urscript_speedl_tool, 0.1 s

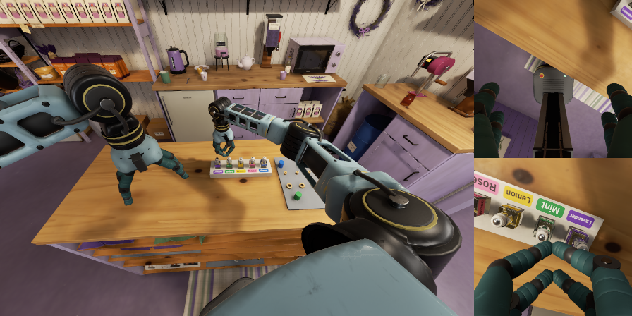R -58 515 524, 0 100 0, -93 0 -38, 0, tips 19 -7 130, 19 6 129, -19 6 130, -19 -6 130. L -199 323 224, 0 100 0, 84 0 54, 112, tips 19 66 131, 19 -66 131, -19 -66 131, -19 66 131. Head -33 47. Camera 637, 0 73 68, 100 0 0

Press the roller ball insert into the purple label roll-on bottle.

speedl(in_tool([-0.025, 0.070, 0.003, 0.00, 0.00, 0.00]), a=5) # right
rq_move(255) # right
set_thumb([0.000, 0.000, 0.000]) # right
set_index([0.000, 0.000, 0.000]) # right
set_middle([0.000, 0.000, 0.000]) # right
set_ring([0.000, 0.000, 0.000]) # right
speedl(in_tool([0.000, -0.001, 0.000, 0.00, 0.00, 0.00]), a=5) # left
rq_move(0) # left
set_thumb([0.000, 0.000, 0.000]) # left
set_index([0.000, 0.000, 0.000]) # left
set_middle([0.000, 0.000, 0.000]) # left
set_ring([0.000, 0.000, 0.000]) # left
set_head([0.00, 0.00])
